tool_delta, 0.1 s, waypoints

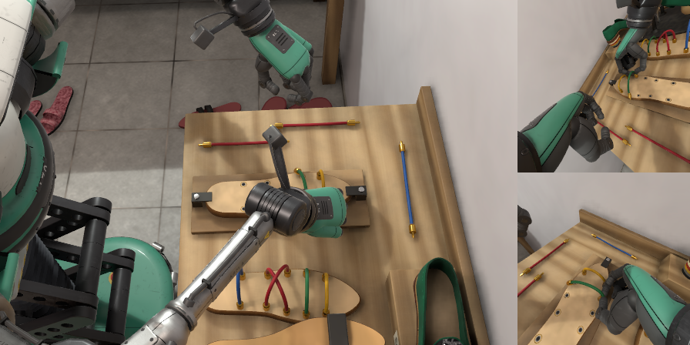R 50 894 497, -25 90 36, 96 18 20, 0, tips 18 36 105, 21 51 106, 7 44 66, -10 42 58, -22 41 53. L 16 822 673, 1 100 -1, -83 1 55, 7, tips 18 -31 106, 18 -63 108, 6 -44 74, -10 -40 66, -21 -39 60. Base. Camera 1813, -3 84 54, 100 3 0

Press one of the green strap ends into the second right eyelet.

R494502514502498501501t501509499i500494498m500501498r500501498l500501499 L498498501500500499501t500501500i500501500m500500500r500500500l500499499 B500500500
